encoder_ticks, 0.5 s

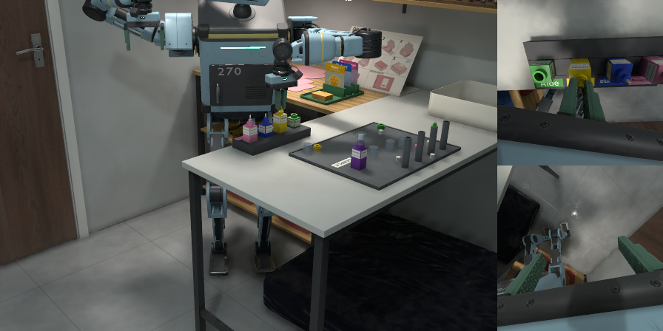R joints 52 113 17 132 133 -103 46, 268 -360 338, 0 0 -100, 0 -100 0, 110. L joints 126 39 -93 133 -86 87 118, 355 127 132, 0 0 -100, 40 -92 0, 11. Torso joints 371. Base. Camera 2297 -124 736, -92 6 -40, 7 100 0
2636,3329,2243,3545,3567,880,2568,110,3487,2486,987,3563,1074,3037,3387,11,371,0,0,2048

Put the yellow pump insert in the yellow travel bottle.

2635,3329,2243,3545,3567,880,2568,110,3481,2486,983,3563,1064,3034,3387,25,371,0,0,2048
